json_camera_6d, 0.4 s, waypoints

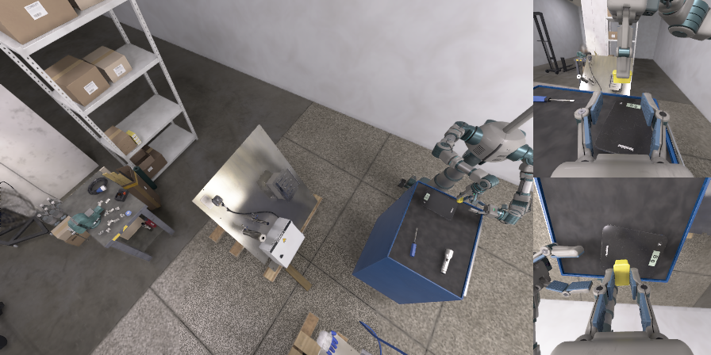R 1252 132 1518, 3 49 87, -90 -37 24, 24. L 1322 176 1528, -90 -35 24, 42 -80 43, 62. Base. Camera 1854, -4 -49 -87
{"right": {"position": [1.252, 0.132, 1.518], "rotation": [-0.441, 0.789, -0.428, -0.897, -0.369, 0.244], "gripper": 0.024}, "left": {"position": [1.322, 0.176, 1.528], "rotation": [-0.044, -0.490, -0.871, 0.425, -0.798, 0.428], "gripper": 0.062}, "base": [0.000, 0.000, 0.000]}

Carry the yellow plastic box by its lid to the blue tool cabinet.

{"right": {"position": [1.251, 0.132, 1.519], "rotation": [-0.441, 0.789, -0.428, -0.897, -0.368, 0.246], "gripper": 0.014}, "left": {"position": [1.296, 0.165, 1.534], "rotation": [-0.044, -0.490, -0.870, 0.425, -0.798, 0.428], "gripper": 0.061}, "base": [0.000, 0.000, 0.000]}
